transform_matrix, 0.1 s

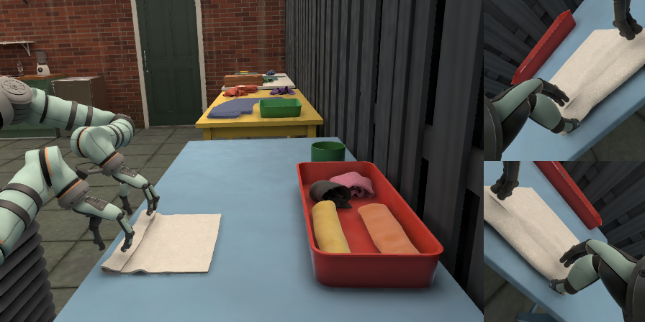R 455 -78 42, 3 0 -100, 100 -1 3, 36, tips 13 15 104, 18 64 105, 4 63 105. L 459 91 43, 3 0 -100, -100 1 -3, 36, tips 12 -15 104, 18 -63 106, 4 -64 105. Base. Camera 764 -780 425, -5 96 -29, 100 4 -4
right matrix: 0.011 1.000 0.029 0.455 1.000 -0.011 -0.001 -0.078 -0.001 0.029 -1.000 0.042; gripper: 0.036; thumb: 0.013 0.015 0.104; index: 0.018 0.064 0.105; middle: 0.004 0.063 0.105
left matrix: -0.008 -1.000 0.025 0.459 -1.000 0.008 0.000 0.091 0.000 -0.025 -1.000 0.043; gripper: 0.036; thumb: 0.012 -0.015 0.104; index: 0.018 -0.063 0.106; middle: 0.004 -0.064 0.105
base: 0.000 0.000 0.000

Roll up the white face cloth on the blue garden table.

right matrix: 0.011 1.000 0.028 0.453 1.000 -0.011 -0.002 -0.078 -0.001 0.028 -1.000 0.041
left matrix: -0.008 -0.999 0.037 0.451 -1.000 0.008 0.000 0.091 -0.001 -0.037 -0.999 0.040; thumb: 0.012 -0.014 0.104; middle: 0.004 -0.063 0.105
